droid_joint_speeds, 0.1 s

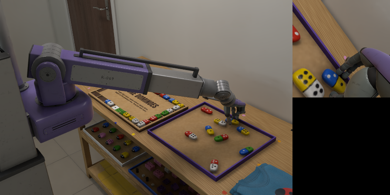R joints 28 73 189 29 -44 -60, 727 -280 31, 3 -12 -99, 97 25 0, 36, tips 15 22 121, 24 73 123, 6 75 123, -9 31 78, -18 32 70. Torso joints 688. Base. Camera -303 -1089 883, 50 72 -49, 80 -60 -6

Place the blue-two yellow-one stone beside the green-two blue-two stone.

[0.02, -0.01, -0.008, 0.02, 0.00, -0.04, 0.59, 0.002, 0.011, -0.001, 0.000, 0.000, 0.000, 0.000, -0.023, 0.001, -0.010, -0.001, 0.009, 0.000, 0.000, 0.000, 0.000, 0.000, 0.000, 0.00]
